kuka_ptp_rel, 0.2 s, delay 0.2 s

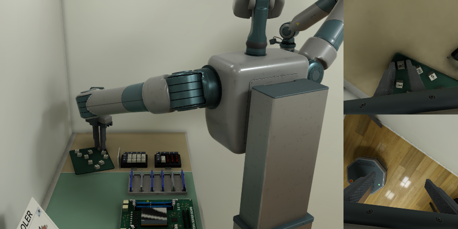R joints -7 134 -12 129 -61 50 -153, 394 -456 322, 0 0 -100, 0 -100 0, 128. L joints 69 30 -81 56 76 -78 -36, 744 308 21, 0 0 -100, -89 -46 0, 28. Torso joints 825. Base. Camera -914 805 889, 82 -43 -38, -46 -89 2

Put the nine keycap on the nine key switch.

L: PTP_REL {A1 0.01, A2 -0.10, A3 -0.04, A4 -0.20, A5 0.05, A6 -0.04, A7 -0.63}
L: GRIP(15.0)
